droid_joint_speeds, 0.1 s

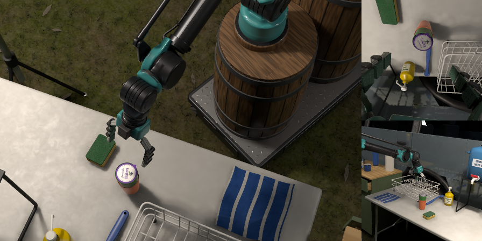R joints -12 21 107 0 71 0, 916 108 261, 32 7 -94, -21 98 0, 116. Camera 1165 700 1891, -24 -32 -92, -76 65 -3

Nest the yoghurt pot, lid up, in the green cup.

[0.01, -0.02, -0.02, 0.00, 0.00, -0.01, 0.00]
